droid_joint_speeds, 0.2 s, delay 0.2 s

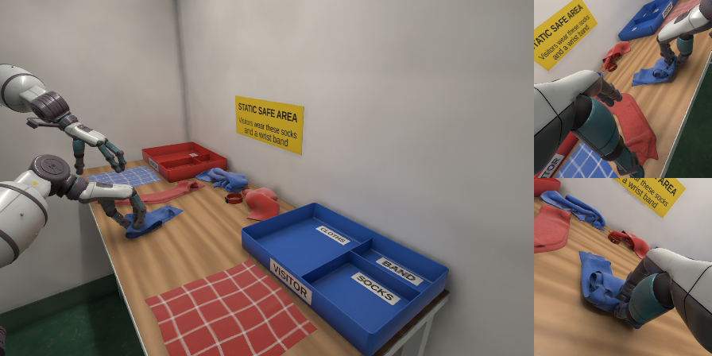R joints 11 22 -48 121 -28 -81 61, 490 -24 34, 26 -5 -97, 95 -17 26, 1, tips 21 45 154, 29 67 155, 5 66 155. L joints 58 79 -86 132 35 -34 40, 450 253 131, 7 -5 -100, -82 57 -8, 119, tips 21 14 152, 30 -130 153, 6 -130 154. Torso joints 569. Base. Camera 382 -884 477, 54 76 -36, 82 -57 1

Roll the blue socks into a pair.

[0.13, 0.05, 0.05, 0.05, 0.43, -0.04, -0.28, 1.00, 0.000, 0.000, 0.000, 0.000, 0.000, 0.000, 0.000, 0.000, 0.000, 0.00, 0.00, 0.00, 0.00, 0.00, 0.00, 0.00, 0.00, 0.000, 0.000, 0.000, 0.000, 0.000, 0.000, 0.000, 0.000, 0.000, 0.000, 0.000, 0.000, 0.00]
